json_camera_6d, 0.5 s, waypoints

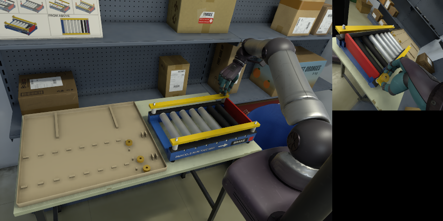R 298 -97 1171, -13 79 60, -73 33 -60, 26, tips 15 27 124, 24 68 126, 7 67 125, -10 40 66, -22 39 59. Base. Camera 710, 13 -80 -59
{"arm": {"position": [0.298, -0.097, 1.171], "rotation": [0.673, 0.515, -0.530, -0.727, 0.332, -0.600], "gripper": 0.026, "thumb": [0.015, 0.027, 0.124], "index": [0.024, 0.068, 0.126], "middle": [0.007, 0.067, 0.125], "ring": [-0.010, 0.040, 0.066], "little": [-0.022, 0.039, 0.059]}, "base": [0.000, 0.000, 0.000]}

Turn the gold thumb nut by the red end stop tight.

{"arm": {"position": [0.299, -0.096, 1.171], "rotation": [0.353, 0.597, -0.721, -0.927, 0.119, -0.355], "gripper": 0.021, "thumb": [0.015, 0.031, 0.123], "index": [0.024, 0.069, 0.125], "middle": [0.006, 0.064, 0.124], "ring": [-0.010, 0.040, 0.066], "little": [-0.021, 0.039, 0.060]}, "base": [0.000, 0.000, 0.000]}
